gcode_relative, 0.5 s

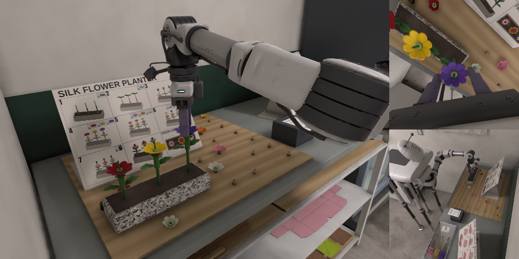R 569 352 195, 0 0 -100, 77 -63 0, 57. Base. Camera 73 671 443, 75 -52 -40, -58 -81 -4

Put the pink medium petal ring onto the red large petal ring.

G91 G1 X0.1 Y-0.1 Z6.2 A0.0 B0.0 C0.0 S72.1
